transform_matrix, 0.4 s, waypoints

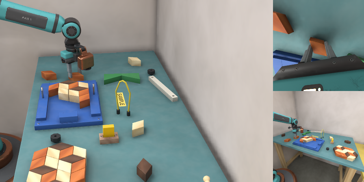R 522 -113 33, 0 0 -100, 97 26 0, 40. Base. Camera 111 -1746 757, 37 82 -44, 91 -41 0
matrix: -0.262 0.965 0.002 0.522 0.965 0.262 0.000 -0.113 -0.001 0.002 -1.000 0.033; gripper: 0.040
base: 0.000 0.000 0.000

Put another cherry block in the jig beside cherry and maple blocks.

matrix: -0.429 0.903 0.000 0.503 0.903 0.429 0.000 -0.137 0.000 0.000 -1.000 0.073; gripper: 0.029
